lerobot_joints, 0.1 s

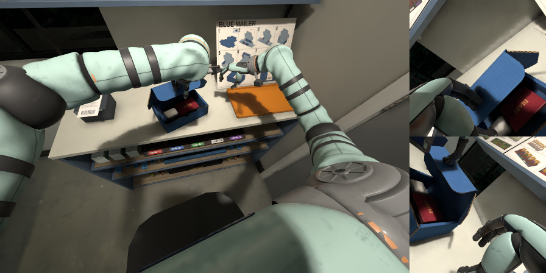R joints 31 54 0 98 98 -78 1, 559 -325 145, 20 16 -97, 76 59 26, 43, tips 13 11 104, 18 67 105, 3 68 105. L joints 104 12 -77 76 92 -112 135, 529 -116 180, 3 1 -100, -97 -22 -3, 42, tips 13 -13 104, 18 -68 105, 4 -67 106. Torso joints 223. Base. Camera 139 -31 530, 45 -23 -86, -37 -93 5
{"right_j1.pos": 30.7, "right_j2.pos": 54.2, "right_j3.pos": 0.0, "right_j4.pos": 97.6, "right_j5.pos": 98.5, "right_j6.pos": -77.9, "right_j7.pos": 0.6, "right_grip.pos": 54, "right_thumb_x.pos": 12.8, "right_thumb_y.pos": 11.3, "right_thumb_z.pos": 104.4, "right_index_x.pos": 18.0, "right_index_y.pos": 67.1, "right_index_z.pos": 105.3, "right_middle_x.pos": 3.2, "right_middle_y.pos": 67.5, "right_middle_z.pos": 104.9, "left_j1.pos": 103.7, "left_j2.pos": 12.1, "left_j3.pos": -76.9, "left_j4.pos": 76.3, "left_j5.pos": 92.5, "left_j6.pos": -112.5, "left_j7.pos": 135.1, "left_grip.pos": 52, "left_thumb_x.pos": 13.1, "left_thumb_y.pos": -12.7, "left_thumb_z.pos": 104.3, "left_index_x.pos": 17.5, "left_index_y.pos": -67.9, "left_index_z.pos": 105.4, "left_middle_x.pos": 3.5, "left_middle_y.pos": -66.7, "left_middle_z.pos": 105.5, "t1.pos": 222.9, "forward.pos": 0.0, "left.pos": 0.0, "turn_left.pos": 0.0}

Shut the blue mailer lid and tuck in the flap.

{"right_j1.pos": 30.6, "right_j2.pos": 54.2, "right_j3.pos": 0.0, "right_j4.pos": 97.7, "right_j5.pos": 98.5, "right_j6.pos": -77.8, "right_j7.pos": 0.6, "right_grip.pos": 54, "right_thumb_x.pos": 13.1, "right_thumb_y.pos": 11.4, "right_thumb_z.pos": 104.4, "right_index_x.pos": 18.3, "right_index_y.pos": 67.0, "right_index_z.pos": 105.3, "right_middle_x.pos": 3.2, "right_middle_y.pos": 67.6, "right_middle_z.pos": 105.0, "left_j1.pos": 103.7, "left_j2.pos": 12.1, "left_j3.pos": -77.0, "left_j4.pos": 76.4, "left_j5.pos": 92.6, "left_j6.pos": -112.5, "left_j7.pos": 135.2, "left_grip.pos": 52, "left_thumb_x.pos": 12.9, "left_thumb_y.pos": -12.6, "left_thumb_z.pos": 104.1, "left_index_x.pos": 17.2, "left_index_y.pos": -67.5, "left_index_z.pos": 105.4, "left_middle_x.pos": 3.5, "left_middle_y.pos": -66.3, "left_middle_z.pos": 104.9, "t1.pos": 222.9, "forward.pos": 0.0, "left.pos": 0.0, "turn_left.pos": 0.0}
